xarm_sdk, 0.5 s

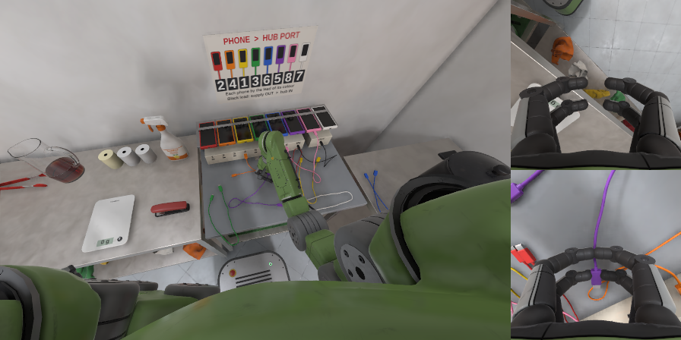R 481 -152 32, 0 0 -100, 63 78 0, 0, tips 18 -7 130, 18 4 130, -18 13 130, -18 -14 130. L 175 555 103, 0 0 -100, -71 71 0, 21, tips 18 18 131, 18 -18 130, -18 -19 130, -18 19 131. Base. Camera 98 -13 744, 52 -11 -85, -20 -98 0
right.set_servo_cartesian([480.7, -152.1, 32.2, -180.0, 0.2, 141.0])
right.set_gripper_position(0)
right.move_thumb(18.0, -7.3, 130.3)
right.move_index(18.4, 3.9, 130.0)
right.move_middle(-18.4, 13.4, 129.6)
right.move_ring(-18.4, -13.6, 129.9)
left.set_servo_cartesian([175.4, 554.7, 103.4, 180.0, 0.1, -134.9])
left.set_gripper_position(140)
left.move_thumb(18.4, 18.5, 130.7)
left.move_index(18.4, -18.4, 130.3)
left.move_middle(-18.4, -18.8, 130.3)
left.move_ring(-18.4, 18.7, 130.6)
base.move(0.0, 0.0, 0.0)

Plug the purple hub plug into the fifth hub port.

right.set_servo_cartesian([552.2, -129.4, 39.7, -179.7, -0.2, 179.0])
right.move_thumb(18.1, 14.8, 110.4)
right.move_index(18.4, -28.6, 97.7)
right.move_middle(-18.4, -19.7, 100.7)
right.move_ring(-18.4, 20.3, 100.1)
left.set_servo_cartesian([175.9, 554.8, 103.2, 180.0, 0.1, -134.9])
left.set_gripper_position(138)
left.move_thumb(18.4, 17.7, 130.1)
left.move_index(18.4, -18.5, 130.2)
left.move_middle(-18.4, -19.1, 130.2)
left.move_ring(-18.4, 18.6, 130.6)
